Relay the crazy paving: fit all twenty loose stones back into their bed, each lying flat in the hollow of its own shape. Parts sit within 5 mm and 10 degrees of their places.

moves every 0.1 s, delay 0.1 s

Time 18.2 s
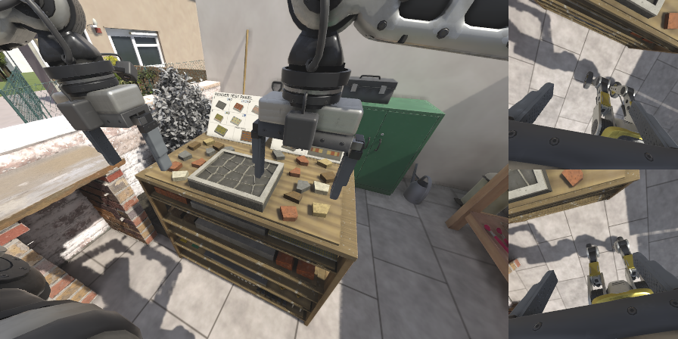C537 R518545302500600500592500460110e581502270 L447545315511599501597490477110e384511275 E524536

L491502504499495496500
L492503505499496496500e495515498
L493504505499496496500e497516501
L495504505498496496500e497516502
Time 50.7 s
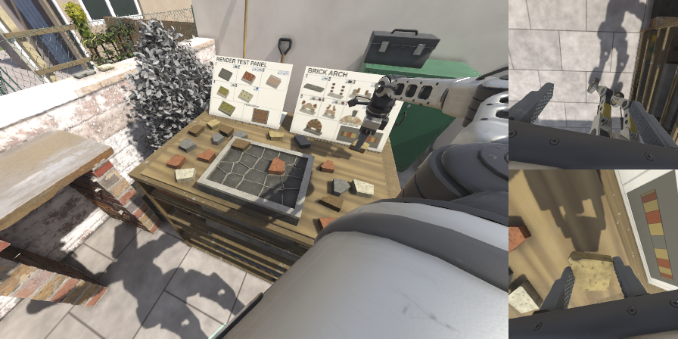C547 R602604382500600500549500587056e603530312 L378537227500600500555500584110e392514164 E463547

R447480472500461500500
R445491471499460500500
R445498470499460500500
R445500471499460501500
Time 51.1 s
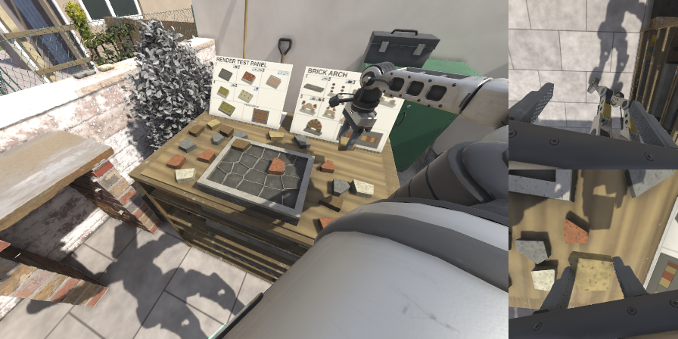C547 R579594370501600501493499600056e608531304 L378537227500600500555500584110e392514164 E463547

R445501471499460501500
R444502470499460500500
R445503470499461500500
R446505471499461500500
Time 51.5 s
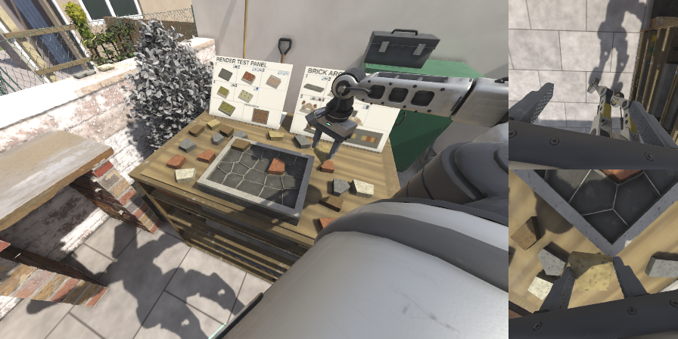C547 R552594355500600501432500573056e605530309 L378537227500600500555500584110e392514164 E463547

R446507472499460500500
R447507472499461500500
R449506473500464501500e472500529
R458504477500470501500e473498525
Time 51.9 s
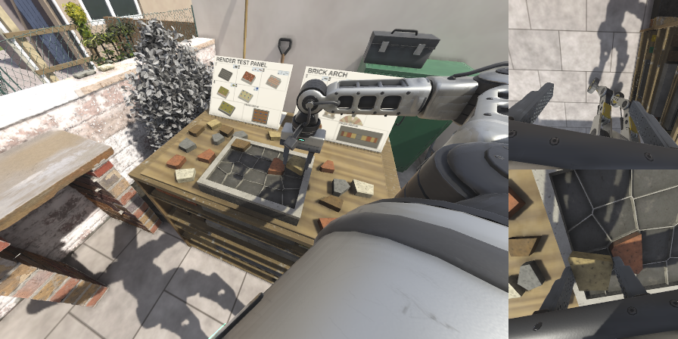C547 R531597344501600500404501528056e597530319 L378537227500600500555500584110e392514164 E463547

R470503484500478500500e478499519
R483502491500487500500e486501511
R494500496e495500504
R499499499
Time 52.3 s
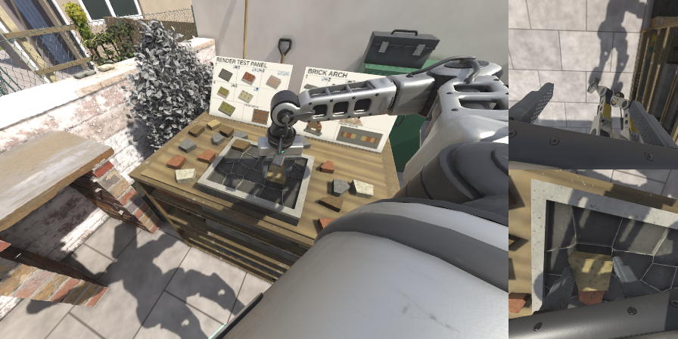C547 R518599337500600500400500493056e588530327 L378537227500600500555500584110e392514163 E463547

hold
R500500500500500500500
R500502501
R500506502
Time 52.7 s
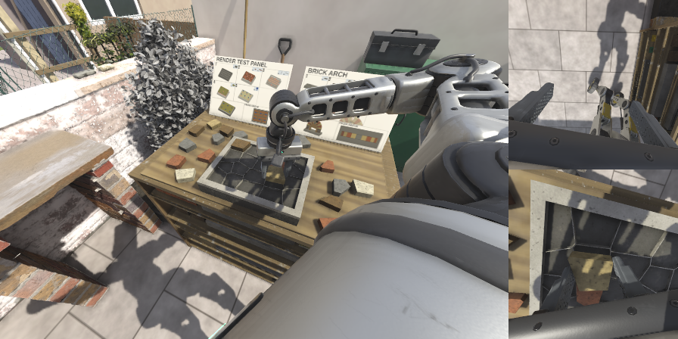C547 R517599337500600500400500492056e587530327 L378537227500600500555500584110e392514164 E463547

R500510502500501500500
R500513501
R499512500
R500510500
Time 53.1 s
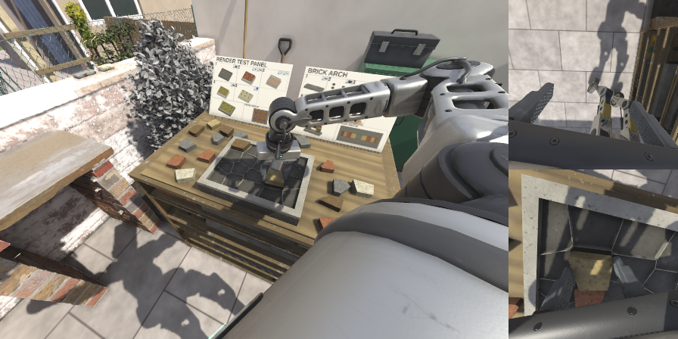C547 R517604337500600500400500493056e586531328 L378537227500600500555500584110e392514164 E463547

R500508500
R500505500
R500502500
hold
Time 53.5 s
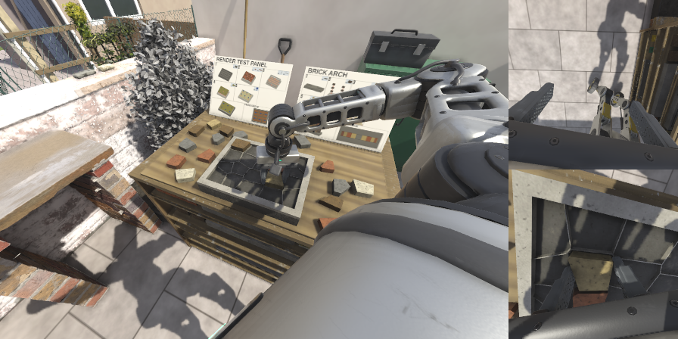C547 R517607337500600500400500493056e586532328 L378537227500600500555500584110e392514164 E463547

hold
R500500500500500500510
hold
hold
hold
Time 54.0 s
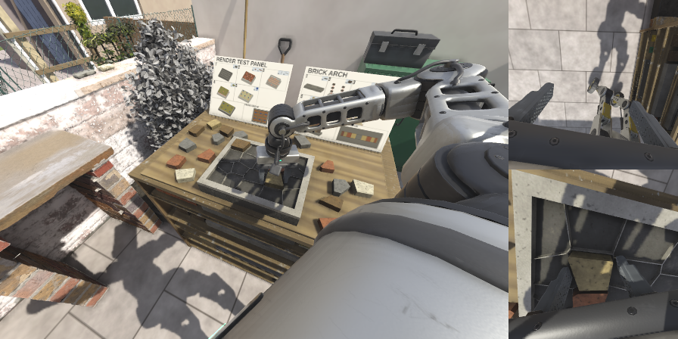C547 R517607337500600500400500493066e586532328 L378537227500600500555500584110e392514164 E463547

R501497500
R502492500
R508485503500504500500
R519479509500509500500
R532480515500515500495
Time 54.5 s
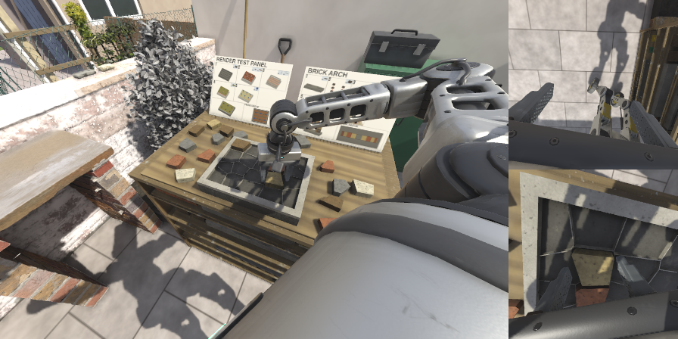C547 R519603338500600500400500495066e588531327 L378537227500600500555500584110e392514164 E463547

R544487520499520500500
R550494523500522500500
R552499523500523500500
R552502523500524500500
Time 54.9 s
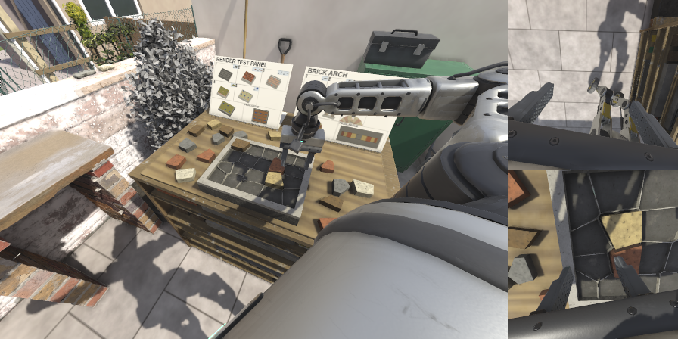C547 R539597347500600500404500528061e603530312 L378537227500600500555500584110e392514164 E463547

R552506524500524500500
R551510524500523499500e511503483 Le500500500
R549513522500522499500
R540513518500518500500
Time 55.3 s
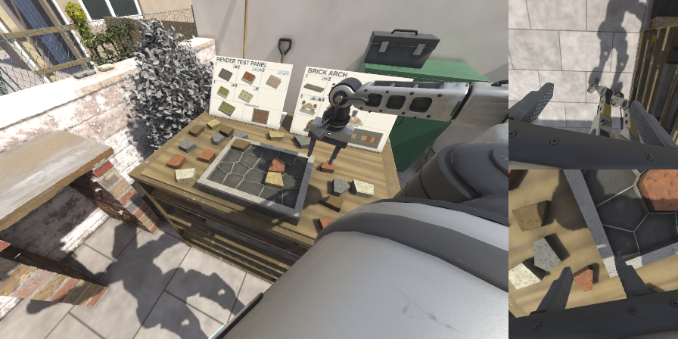C547 R562600358500600500420500560061e609531304 L378537227500600500555500584110e392514164 E463547

R528510512500513500500
R516506507500507499500
R506503503
hold
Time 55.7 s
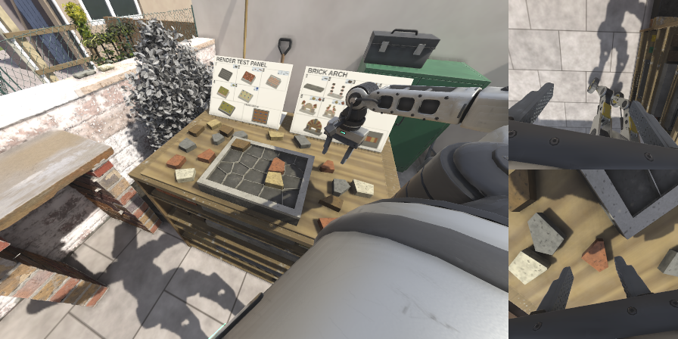C547 R573604363500600499431500573061e609530303 L378537227500600500555500584110e392514164 E463547

R499500500501500500500
hold
hold
R500509500
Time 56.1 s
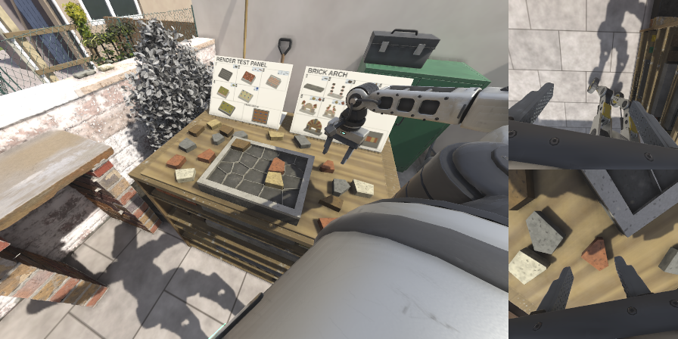C547 R573604363500600500431500573061e609530303 L378537227500600500555500584110e392514164 E463547

R500518501500501500500
R500523501
R500524500
R500519500
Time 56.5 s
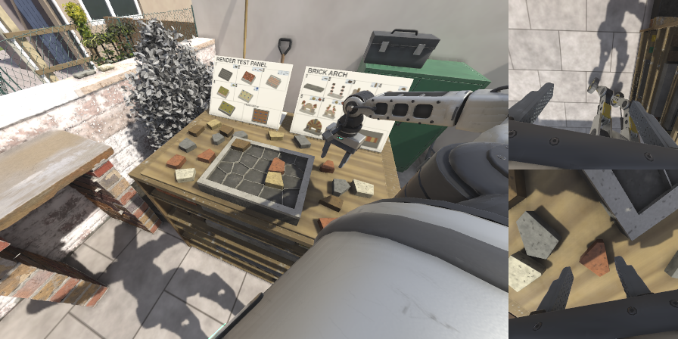C547 R573611363500600500432500573061e608530305 L378537227500600500555500584110e392514164 E463547

R500513500
R500507500
R500503499500500500460
R500500500500500500460
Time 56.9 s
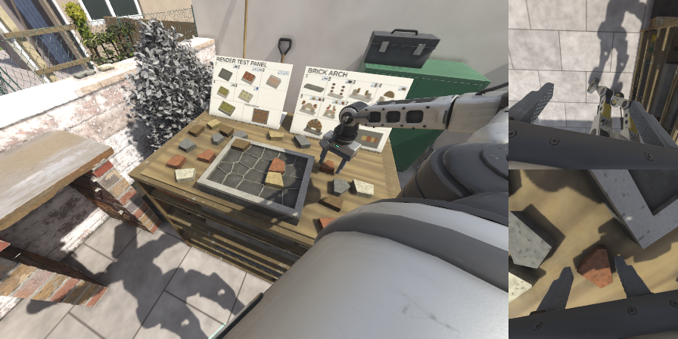C547 R573617363500600500432500573061e606530307 L378537227500600500555500584110e392514164 E463547

R500499500500500500460
R500499500500500500490
R500498500500500500490
R500493500500500500490
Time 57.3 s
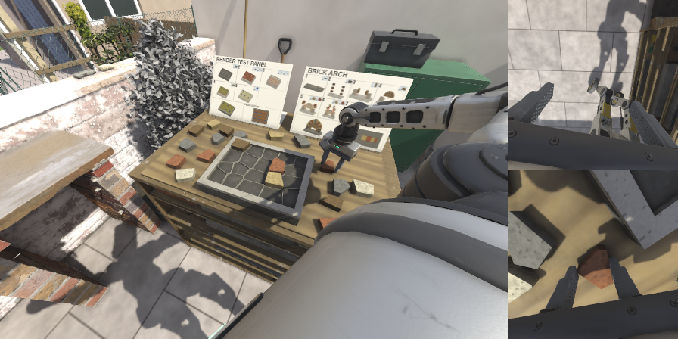C547 R573617363500600500432500574045e607530307 L378537227500600500555500584110e392514164 E463547

R499485500
R499473500
R496464500500498500500
R483462499500491500500
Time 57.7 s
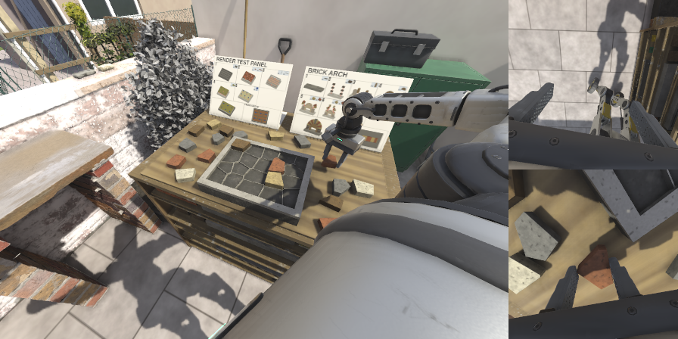C547 R572606363500600500431500573045e608530304 L378537227500600500555500584110e392514164 E463547

R469465498500484500500
R454475498500478500500
R444485497500473500500
R439493496500469499500
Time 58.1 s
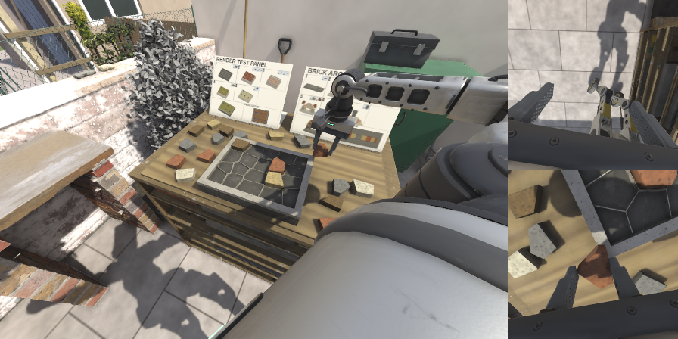C547 R553594362500600500412500547045e604530311 L378537227500600500555500584110e392514164 E463547

R437498496500469500500
R437501497500469500500e464497535 Le500500500
R437501497500469500500e460495534
R437501497500469500500e456496532
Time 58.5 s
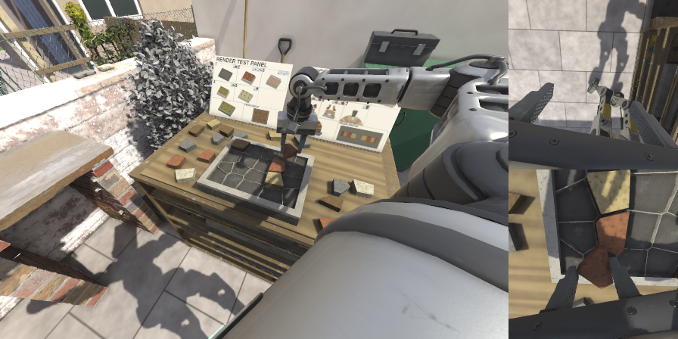C547 R525594360501600500400501500045e588529327 L378537227500600500555500584110e392514164 E463547

R438504496499469501500e452499528
R437505496500469501500
R438506496500469500500
R440506497500470500500
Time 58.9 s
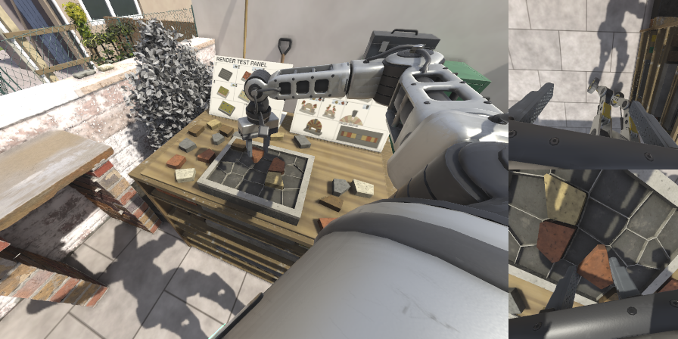C547 R501596358501600500409500459045e571529336 L378537227500600500555500584110e392514164 E463547

R445506497500473501500
R458504497501479501500
R472502498501486501500
R486501500500493501500
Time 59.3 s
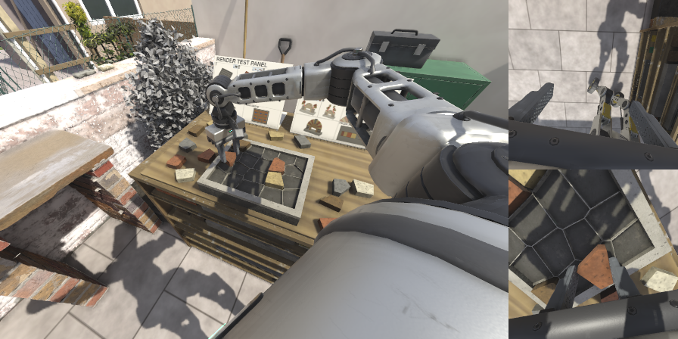C547 R478599357500600500432500427045e547531341 L378537227500600500555500584110e392514164 E463547

R496500500
hold
hold
R501504500
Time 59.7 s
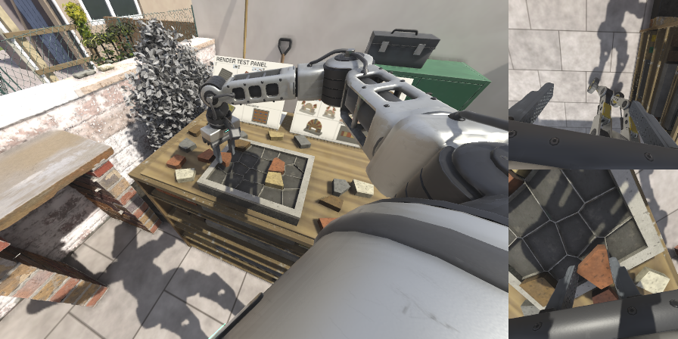C547 R477599357500600500433500426045e546531341 L378537227500600500555500584110e392514164 E463547

R502509499
R502512499
R501512500
R499511500
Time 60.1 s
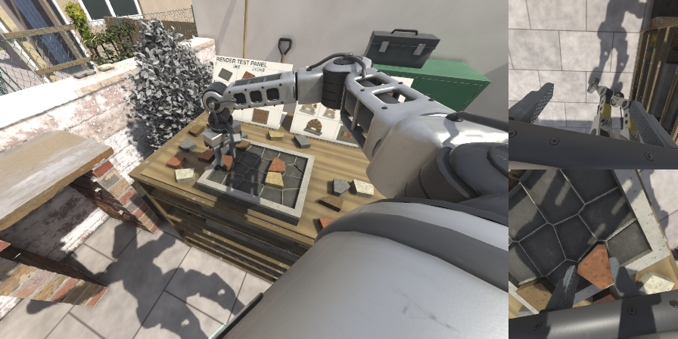C547 R478603356500600500433500426045e546533340 L378537227500600500555500584110e392514164 E463547

R499509500
R500506500
R500503500
R500501500
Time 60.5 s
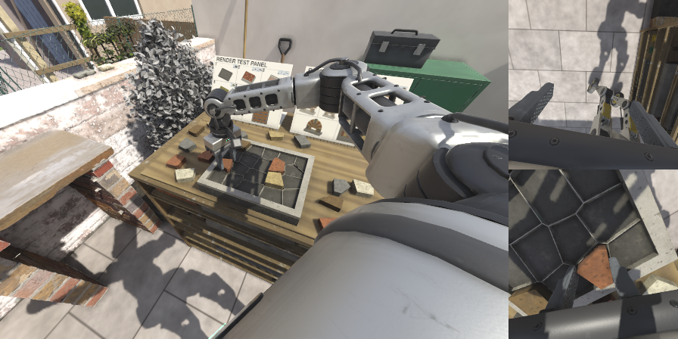C547 R477606356500600500433500426045e546534340 L378537227500600500555500584110e392514164 E463547

hold
hold
R500500500500500500510
hold
hold
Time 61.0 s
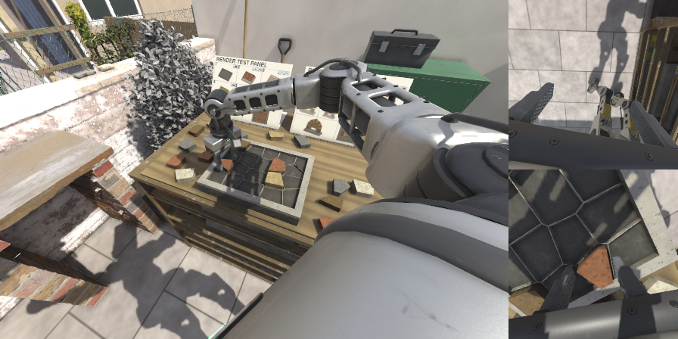C547 R477607357500600500433500426055e546535340 L378537227500600500555500584110e392514164 E463547

hold
R499497500500501500500
R498490500
R489483500500503500500e489489501
R475479499500508500500e477488500
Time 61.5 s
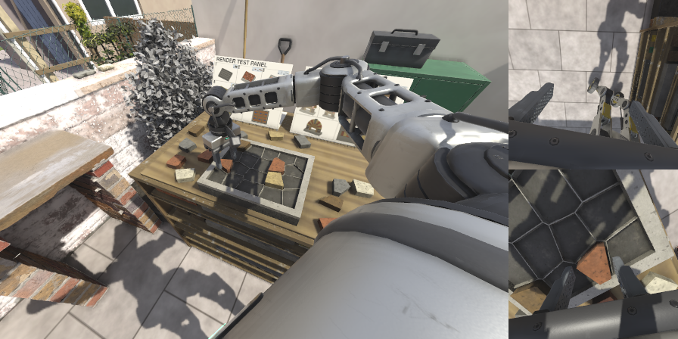C547 R476604357500600500432500427055e545534340 L378537227500600500555500584110e392514164 E463547

R459482499500513500528
R448490500500517500500
R443501500500518500500
R443511499500518500500
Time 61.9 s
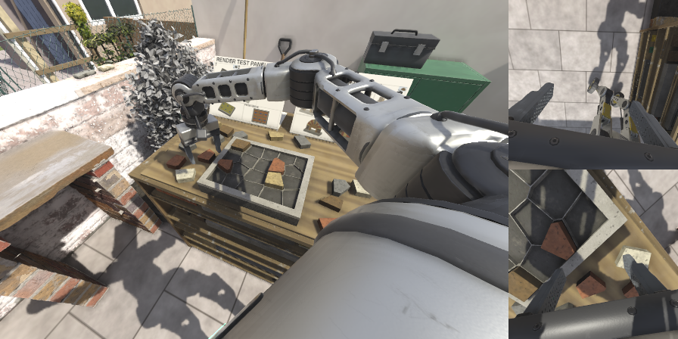C547 R454598356500600500416500446083e522532337 L378537227500600500555500584110e392514164 E463547

R452516499501515500500
R465514499501510500500
R480510500501506500500
hold
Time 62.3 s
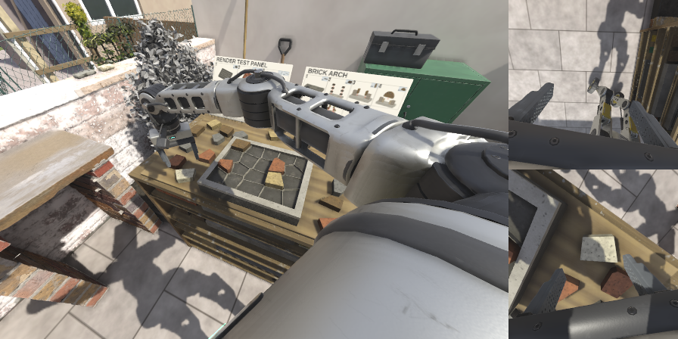C547 R439604355501600500408500460083e505536329 L378537227500600500555500584110e392514164 E463547

R499502501
hold
R500500500
R500505500
R500513500500500501500
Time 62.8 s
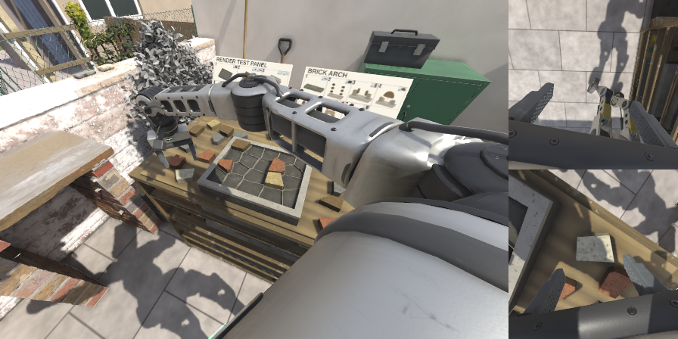C547 R438604356500600500408501461083e502537327 L378537227500600500555500584110e392514164 E463547

R500521499
R500525500
R500523500
R500517500
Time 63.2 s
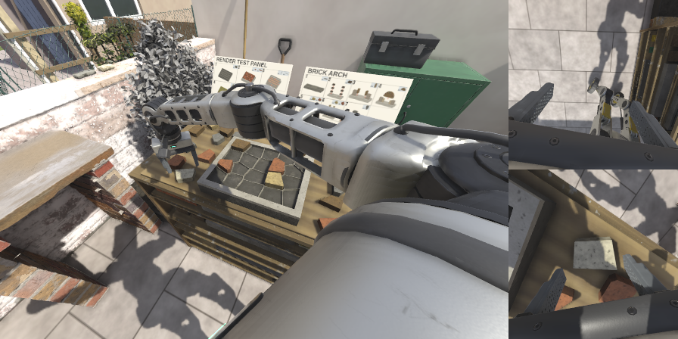C547 R438613355500600500408500461083e501541326 L378537227500600500555500584110e392514163 E463547

R500510500
R500504500
R500501500500500500460
R500500500500500500460
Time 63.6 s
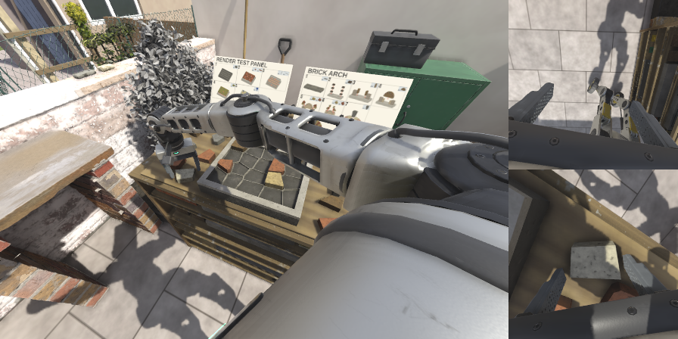C547 R438618356500600500408500461083e500544324 L378537227500600500555500584110e392514164 E463547

R500500500500500500460
R500500500500500500490
R500496500500500500490
R500489500500500500490
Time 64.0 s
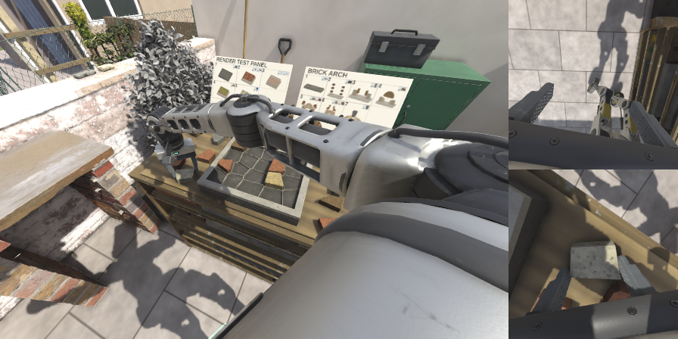C547 R438618355500600500408500461069e500544324 L378537227500600500555500584110e392514164 E463547

R504478499500496500500
R512467495500488500500
R521461491500479500500
R531462487499470500500
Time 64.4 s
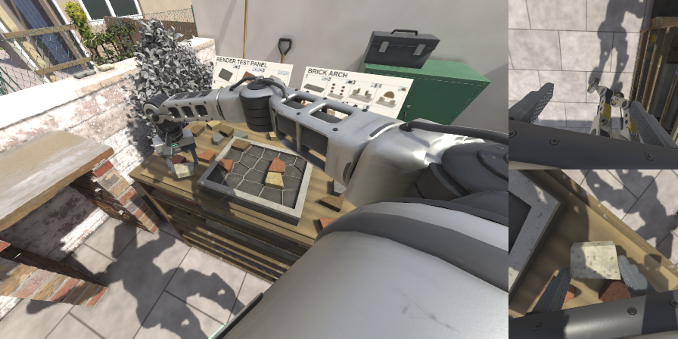C547 R443604353500600501416500445069e511536332 L378537227500600500555500584110e392514163 E463547

R536469484499464500500
R539480482499461499500
R540490482500460499500
R539496483500460500500
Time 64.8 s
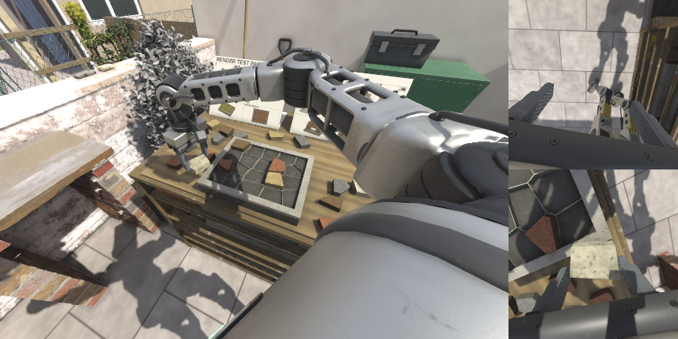C547 R457595347500600500453500412069e526530338 L378537227500600500555500584110e392514163 E463547

R539500483499460499500
R539501482499460499500
R539501482500460500500
R539501483500461500500e538496498 Le500501500
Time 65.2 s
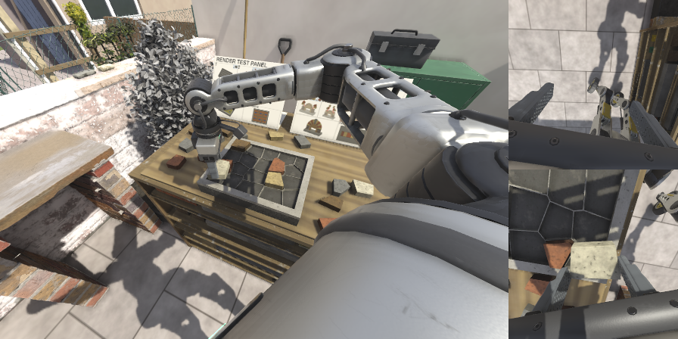C547 R477595339499600501519501402069e549529340 L378537227500600500555500584110e392514163 E463547

R539502483500461499500e536497496
R539504483500460499500e537501492
R540506483500460499500e537502491
R539506483499461499500e537502489
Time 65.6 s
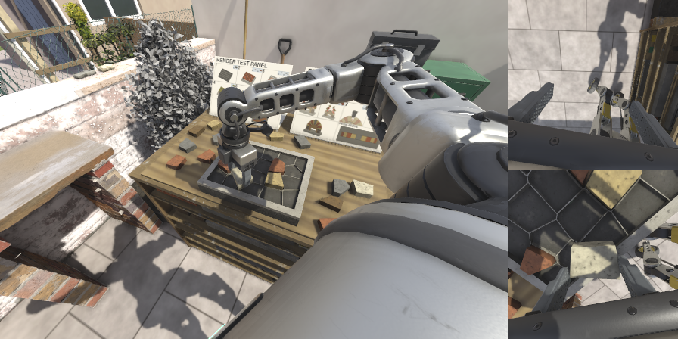C547 R492596332499600501567501425069e561529339 L378537227500600500555500584110e392514163 E463547

R537505483500462500500e536501487
R537506483500463500500e535501485
R531504486500469499500
R522503491500478499500
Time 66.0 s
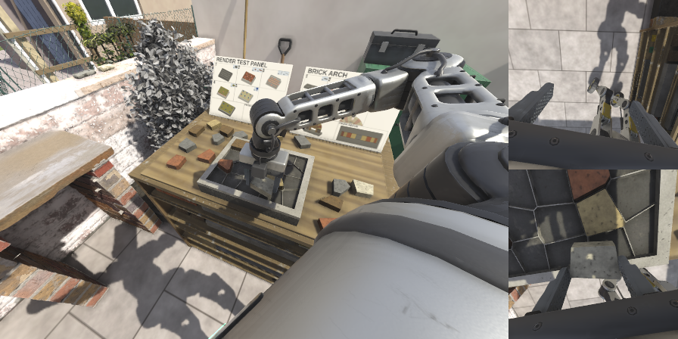C547 R509599325499600500596501473069e578529333 L378537227500600500555500584110e392514164 E463547

R513502495500487499500
R505500498500494500500
hold
hold
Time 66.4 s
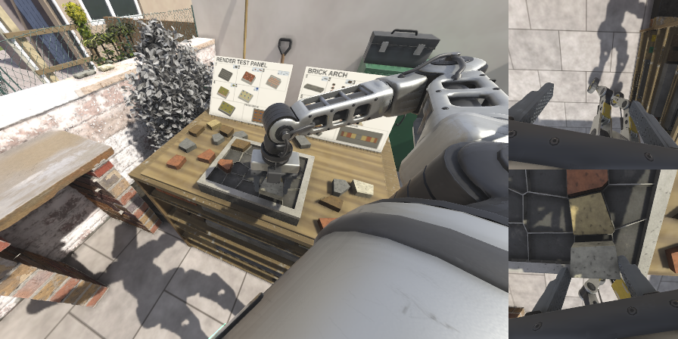C547 R513599323499600500600501490069e584530329 L378537227500600500555500584110e392514164 E463547

hold
hold
R500504501
R501508501
R501511500
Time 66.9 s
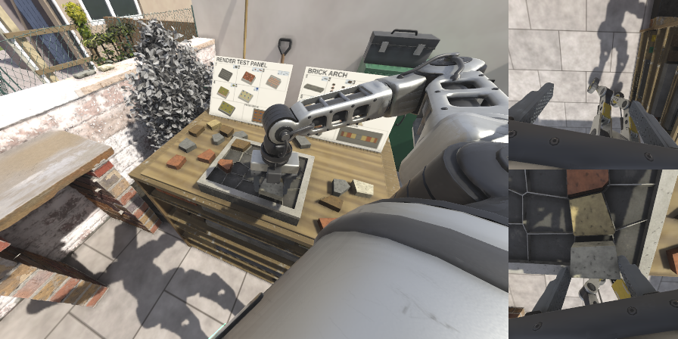C547 R513601323499600500600501490069e584530329 L378537227500600500555500584110e392514164 E463547

R501512500
R500510500
R500508500
R500506500
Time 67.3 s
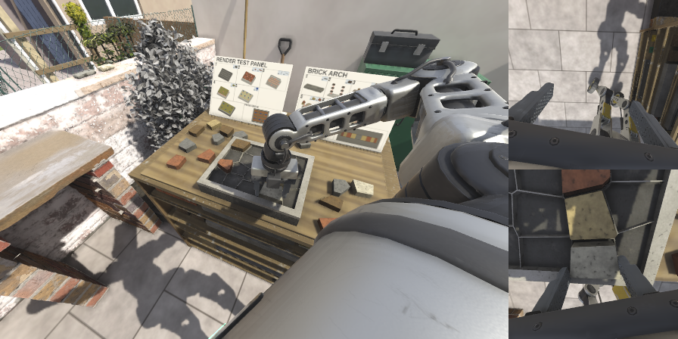C547 R514606323499600500600501490069e583532330 L378537227500600500555500584110e392514164 E463547

R500504500
hold
hold
R500500500
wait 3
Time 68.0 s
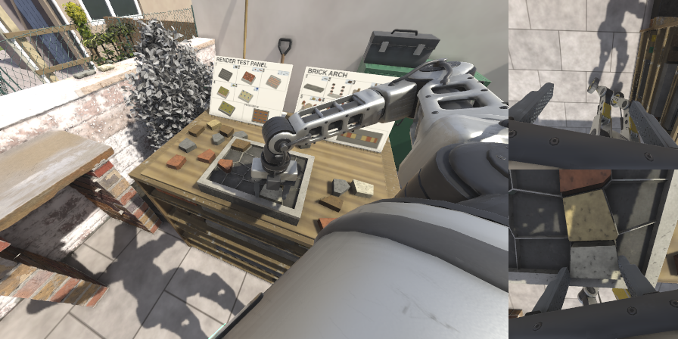C547 R514607323499600500600501490069e583532330 L378537227500600500555500584110e392514164 E463547

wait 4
R500500500500500500510
hold
hold
hold
R500499500
R501494501500501500500
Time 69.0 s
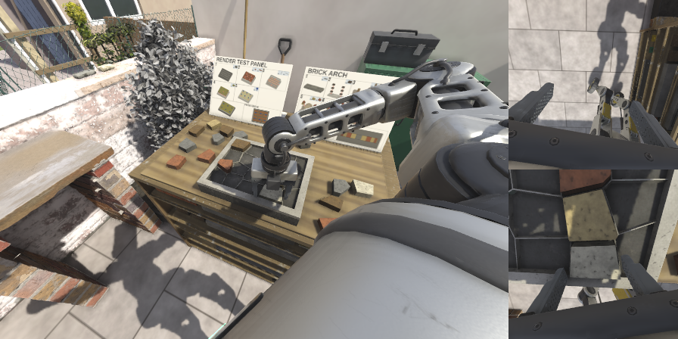C547 R514607323499600500600501490079e583532330 L378537227500600500555500584110e392514164 E463547

R502488503500503500500
R506482510500511500500
R510480520500519500482
R514485528500527500500
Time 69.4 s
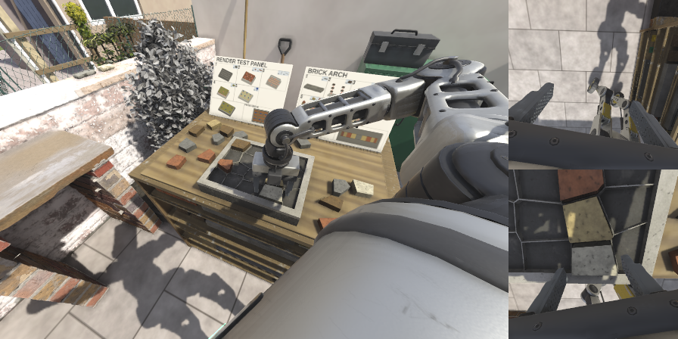C547 R516601326499600500598501478079e587530327 L378537227500600500555500584110e392514164 E463547

R517492533500532500500
R519497537500535500500
R519499538500536500500
R519500537500536500500
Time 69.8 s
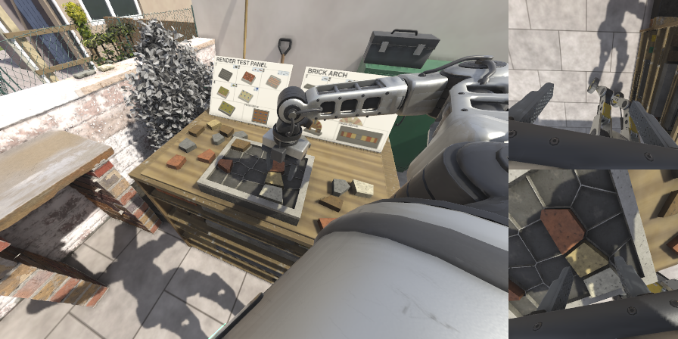C547 R523597342499600500575501434061e592530323 L378537227500600500555500584110e392514164 E463547

R519500537500536500500
R519500537500536499500
R519500537500536499500
R519500537500536500500
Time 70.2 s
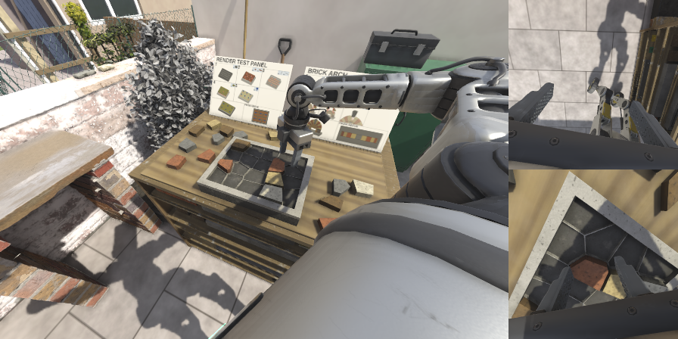C547 R531597356500600500535500406061e593530323 L378537227500600500555500584110e392514164 E463547

R519501537501536500500
R519503537501535500500e493498507
R519504537500535500500e491498508
R519506538500536500500e487500511
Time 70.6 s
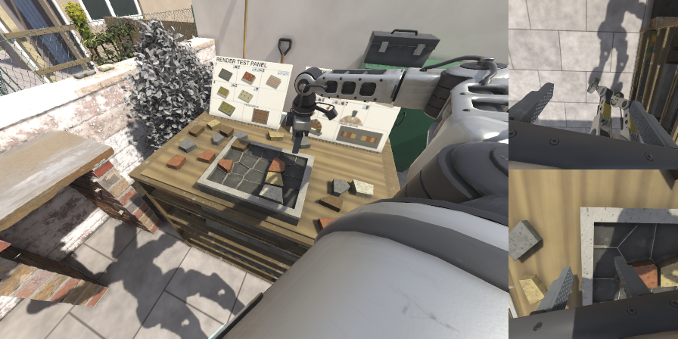C547 R539598373500600500480500402061e591530325 L378537227500600500555500584110e392514163 E463547

R518508537501536500500e485502511
R519508537501536499500e482502512
R520508537500535499500
R518508535500534500500
